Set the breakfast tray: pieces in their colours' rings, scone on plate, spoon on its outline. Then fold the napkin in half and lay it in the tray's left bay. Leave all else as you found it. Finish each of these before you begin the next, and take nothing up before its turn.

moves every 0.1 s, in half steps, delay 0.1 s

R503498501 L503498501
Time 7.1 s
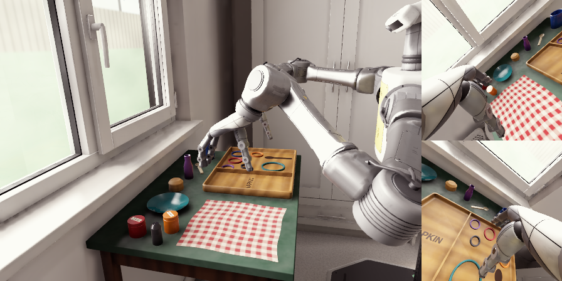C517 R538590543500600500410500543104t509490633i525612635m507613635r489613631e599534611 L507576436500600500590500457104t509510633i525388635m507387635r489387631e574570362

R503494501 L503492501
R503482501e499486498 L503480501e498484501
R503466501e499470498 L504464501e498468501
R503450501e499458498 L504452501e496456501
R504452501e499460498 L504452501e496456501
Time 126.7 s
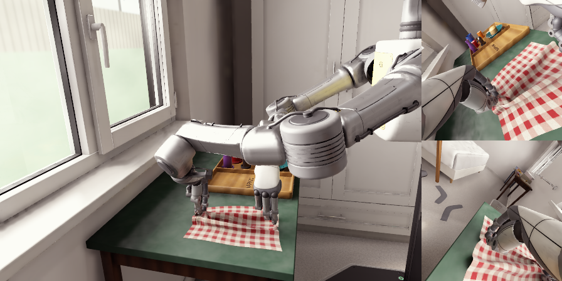C517 R535616434500600500471500404000t519549631i526560636m506548632r489547560e567568543 L485616448500600500471500404000t518452632i526440636m506444634r489453560e543545375

Rt499493502r500499503 Lt501488495
Ri500498499 Lt501488495
R502496502t498491502i500500499m500508504r500500502 Lt501488495
R502488502500496500500t496478504i502514502m501523506r500499503 Lt501488495
R501484506498492500500t493461503i501532502m501541506r500499505 Lt501488495
R503484514498490502500t493460500i501535500m500539501r500499505 Lt501488495
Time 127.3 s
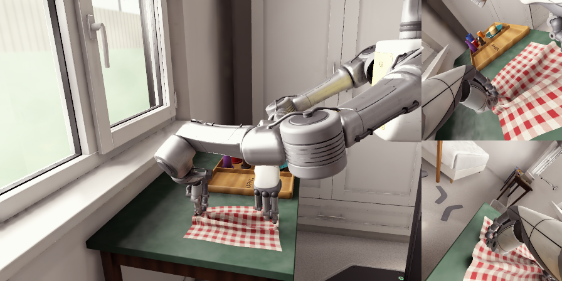C517 R535615434500600500473500404016t516534634i527568637m506564637r489544566e566566543 L485616448500600500471500404000t518452632i526440636m506444634r489453560e543545375

R502488520498488500500i498525498r500499504 Lt501488495
R502492520498488500500i498513498m500515498 Lt501488495
R501496518498490500500i499505499 Lt501488495
R501498516500494500500t500500501 Lt501488495
R500500512500496500500 Lt501488495
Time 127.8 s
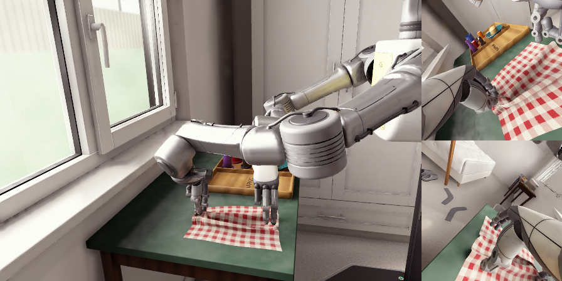C517 R535613438499600498482498402083t510500633i526600636m507600636r489543571e565564548 L485616448500600500471500404000t518452632i526440636m506444634r489453560e543545375

Lt501488495
R502500502t500501500 Lt501488495
R504506501 Lt501488495
R504512501 Lt501488495
R502518502 Lt501488495
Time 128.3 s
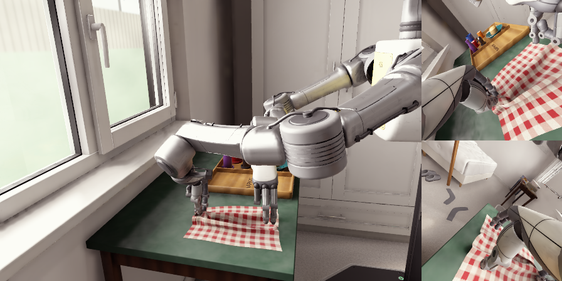C517 R535615440499600498484498401083t511501634i526601635m507601636r489543571e566565549 L485616448500600500471500404000t518452632i526440636m506444634r489453560e543545375

R502520502 Lt501488495
R502522502 Lt501488495
R502520502 Lt501488495
R502516502 Lt501488495
R502512502 Lt501488495
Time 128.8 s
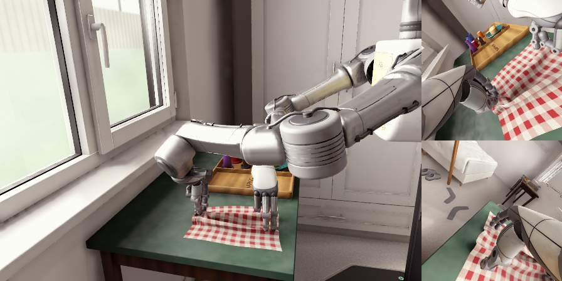C517 R535620440500600498484498401083t511501634i526601635m507601636r489543571e567568548 L485616448500600500471500404000t518452632i526440636m506444634r489453560e543545375

R502508502 Lt501488495
R502506502 Lt501488495
Lt501488495
Lt501488495
Rm500500499 Lt501488495
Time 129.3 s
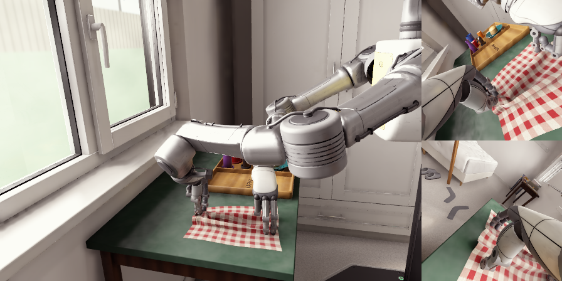C517 R535622440499600498484498401083t511501634i526601635m507600635r489543571e568569548 L485616448500600500471500404000t518452632i526440636m506444634r489453560e543545375

Lt501488495
Lt501488495
R502502502 Lt501488495
R502504502 Lt501488495
Lt501488495
R502504502 Lt501488495
Lt501488495
Rm500500501 Lt501488495
Rt500501500 Lt501488495
Lt501488495
Lt501488495
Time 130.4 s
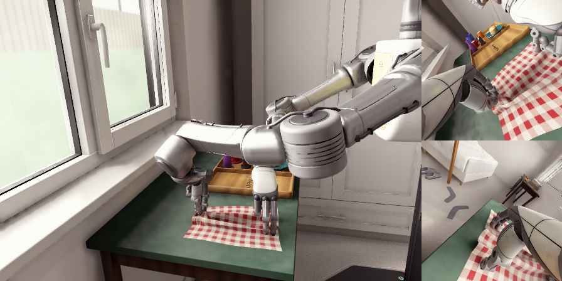C517 R535622439499600498484498401083t510501634i526601635m507600635r489543571e568569548 L485616448500600500471500404000t518452632i526440636m506444634r489453560e543545375

Rm500501500 Lt501488495
Rt501504500i500497500m500497500 Lt501488495
Rt501506500i500495500m500495500 Lt501488495
Ri500495500 Lt501488495
Rt501504500i500495500 Lt501488495
Rt500502500i500495500m500495500 Lt501488495
Ri500495500 Lt501488495
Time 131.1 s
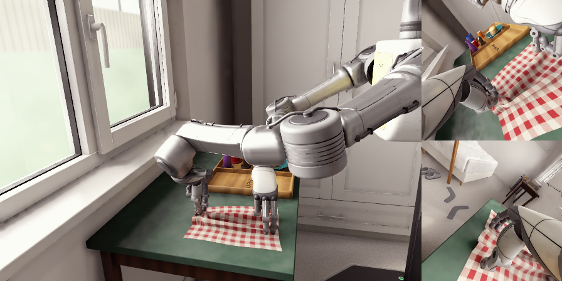C517 R535622440499600498484498401079t511502633i526594635m507599635r489543571e568569548 L485616448500600500471500404000t518452632i526440636m506444634r489453560e543545375

Ri500495500m500495500 Lt501488495
Ri500495500m500495500 Lt501488495
Ri500495500m500495500 Lt501488495
Ri500495500m500495500 Lt501488495
Ri500495500m500495500 Lt501488495
Ri500495500m500495500 Lt501488495
Ri500495500m500495500 Lt501488495
Ri500495500m500495500 Lt501488495
Ri500495500m500495500 Lt501488495
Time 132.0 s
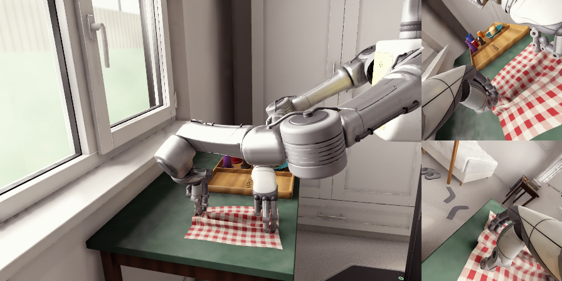C517 R535622439499600498484498401070t511501633i526586636m507591635r489543571e568569548 L485616448500600500471500404000t518452632i526440636m506444634r489453560e543545375

R503506504i500495500m500495500 Lt501488495
Ri500495500m500495500 Lt501488495
R503504504i500494500m500495500 Lt501488495
Rm500495500 Lt501488495
Ri499493500m500495500 Lt501488495
R503506504m500495500 Lt501488495
Ri500497500m500495500 Lt501488495
R503504504i500498499m500494499 Lt501488495
Lt501488495
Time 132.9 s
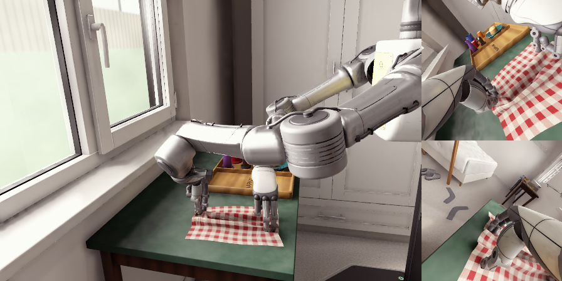C517 R535622439499600497484497401065t511502633i526582636m507584636r489543571e568569548 L485616448500600500471500404000t518452632i526440636m506444634r489453560e543545375

Rm499494499 Lt501488495
Rm500495500 Lt501488495
Lt501488495
R503502504m500496500 Lt501488495
Ri499500500m500495500 Lt501488495
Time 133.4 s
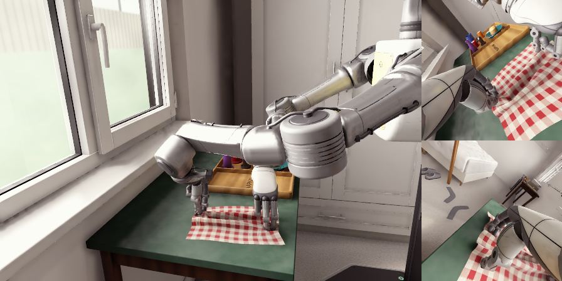C517 R535622439499600498484498401060t511503633i526581635m507577635r489543571e568569548 L485616448500600500471500404000t518452632i526440636m506444634r489453560e543545375

Lt501488495
R503504504m500495500 Lt501488495
Rm500495500 Lt501488495
Rt500505501i500499500m500499500 Lt501488495
R503504504t501519500i500492499m499493497r500501498 Lt501488495
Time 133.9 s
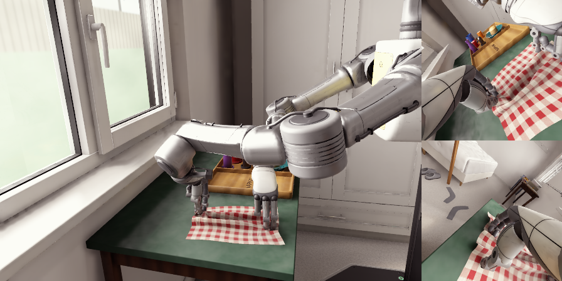C517 R535622439499600498484497401058t511503633i525581635m507574636r489543571e568569548 L485616448500600500471500404000t518452632i526440636m506444634r489453560e543545375

Rt502533498i499486498m499487495r500500497 Lt501488495
Rt503540494i499484496m499485494r500500497 Lt501488495
Rt503537493i499486497m500486496r500500497 Lt501488495
Rt502526492i499486497m500486497r500500497 Lt501488495
Rt500514495i499488498m500488498r500500497 Lt501488495
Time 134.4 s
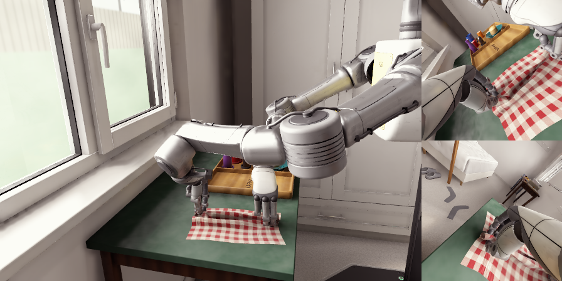C517 R534623439500600498484498401000t517541629i524561632m507555630r489544566e568569548 L485617448500600500471500404000t518452632i526440636m506444634r489453560e543545375

Rt500513495i499489497m499488497r500501497 Lt501488495
Rt500516494i499489497m498486496r500501497 Lt501488495
Rt501518493i499488497m497485495r500501497 Lt501488495
R502500502t501520492i498488497m497485494 Lt501488495
Rt502523491i497488496m498484493r500501498 Lt501488495
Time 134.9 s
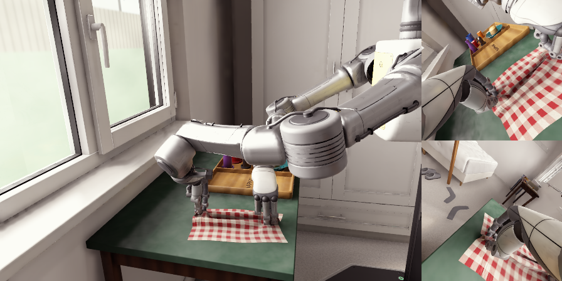C517 R535622439499600498484498401000t517538631i525553633m507550633r489545562e568569548 L485616448500600500471500404000t518452632i526440636m506444634r489453560e543545375

Rt502525490i497488495 Lt501488495
Rt502526490i498487495r500502499 Lt501488495
Rt503527489 Lt501488495
Rt503528489i496487495 Lt501488495
Rt503528488m498486491 Lt501488495
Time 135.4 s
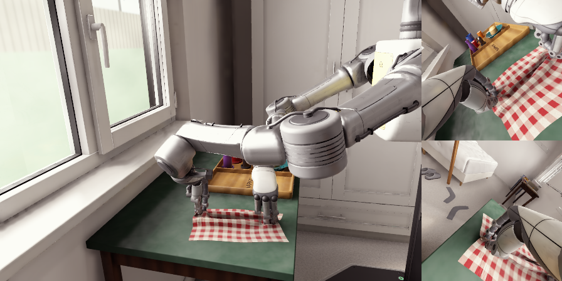C517 R534622439499600498484498401000t517538632i528550634m507550634r489547560e568569548 L485616448500600500471500404000t518452632i526440636m506444634r489453560e543545375

Rt503528488 Lt501488495
Rt503529488i494488495 Lt501488495
R503502504t503527489i494489495m498486492 Lt501488495
R503498504t502524491m498488493 L502498502500496500500t501488495
R503492504t502522492m499490494 L500498502500492500500t501488495
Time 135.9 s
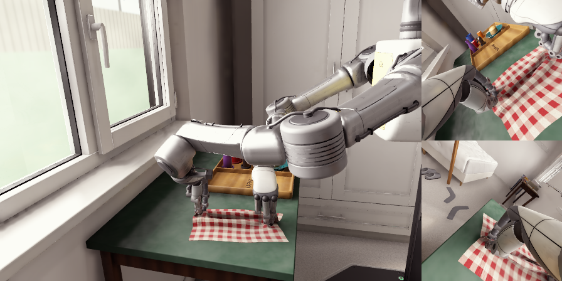C517 R535622439499600498484498401000t517538633i520552635m507548634r489547560e567569548 L485616448500600500472500404000t518452632i526440636m506444634r489453560e543545375

R504484501502500500500t502522492i502488495 L500496500500492500500t501488495
R504476501t502521493m499492495 L502490500500492500500t501488495
R504468501t502520493i501489496 L502482502500492500500t501488495
R504464501502500500500t502518493i497491496 L502476502500492500500t501488495
R504462501t501517493 L500476502500492500500t501488495
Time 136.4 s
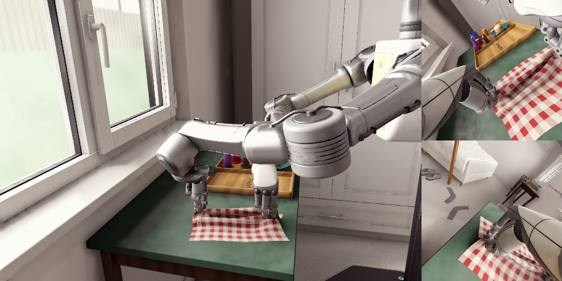C517 R535616440500600499484499401000t517539633i526551635m504548634r489547560e566565548 L485614448500600500480500402000t518452632i526440636m506444634r489453560e544543373

R502466500t501517494m502493496 L500478500500492500500t501488495
R502478500t501517494 Lt501488495
Rt501516494m502494496 L502494502t501488495
Rt501516494 Lt501488495
Rt501516494 Lt501488495
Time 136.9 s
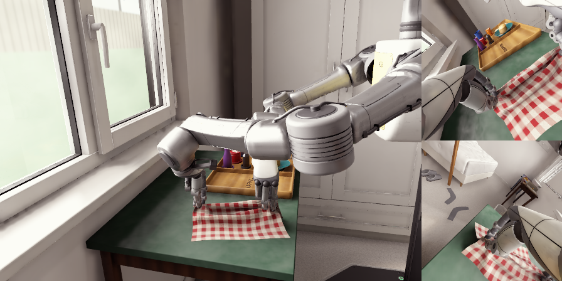C517 R535611439500600500484500401000t517539633i525552635m505548634r489547560e565563548 L485611448500600500483500401000t518452632i526440636m506444634r489453560e545542372

Rt501516495 Lt501488495
R502498502t501516495 Lt501488495
Rt501516495 Lt501488495
R502496502t501516494 Lt501488495
Rt501516494 Lt501488495
R504498501t501516494 Lt501488495
Rt501516494 Lt501488495
Rt501515494 Lt501488495
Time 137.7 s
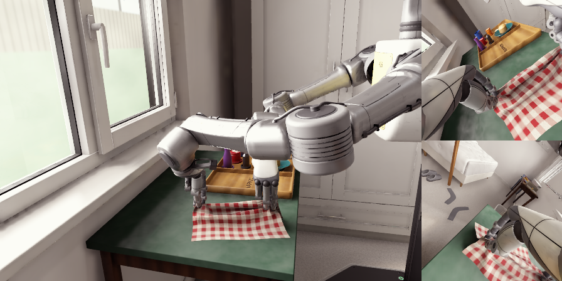C517 R535611439500600500484500401000t517539633i525552635m505549634r489547560e565563548 L485611448500600500483500401000t518452632i526440636m506444634r489453560e545542372

Rt501515494 Lt501488495
R502490502t501516494 L502488502t501488495
R502476502t501516495 L502476502t501488495
R502462502t501516495 L502462502t501488495
R502454502t501516495 L502454502t501488495
R502444502500502500500t501515494 L502444502t501488495
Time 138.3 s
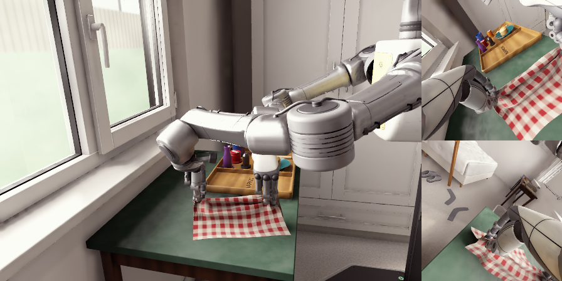C517 R535604440500600500484500401000t517540633i525553635m505549635r489547560e563559549 L485604448500600500483500401000t518452632i526440636m506444634r489453560e545539371

R504436501502504498500t501515494 L503436506500502500500t501488495
R506436513502504500500t501515494 L508434521500504500500t501488495e489468508
R512444530500504500500t501516495 L512444541500506500500t501488495
R515464548498506500500t501516495 L515464558500506500500t501488495
R518488562500506500500t501516495 L520486574500506500500t501488495
